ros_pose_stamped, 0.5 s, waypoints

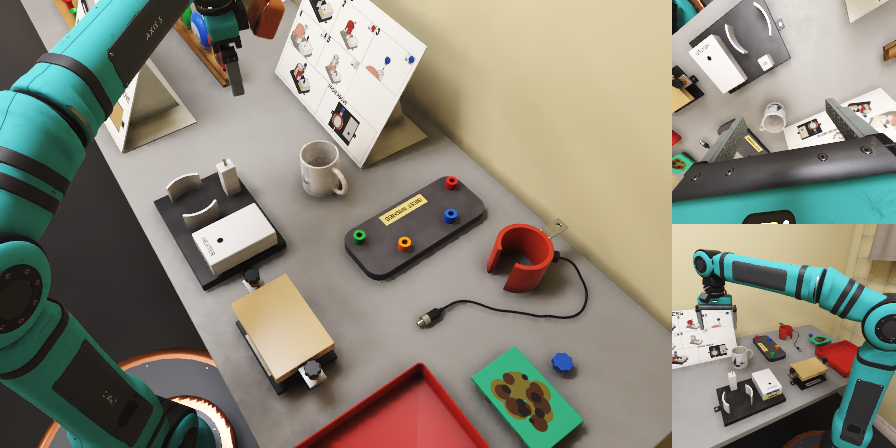R 374 443 300, 2 2 -100, -2 100 2, 110. Camera 344 -357 867, 15 58 -80, 96 -29 -2
pose: {position: {x: 0.3743, y: 0.4430, z: 0.2997}, orientation: {x: -0.010, y: 1.000, z: 0.009, w: 0.008}}
gripper: {position: 0.1100}

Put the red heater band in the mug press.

pose: {position: {x: 0.5217, y: 0.3117, z: 0.2461}, orientation: {x: -0.096, y: 0.982, z: 0.077, w: 0.147}}
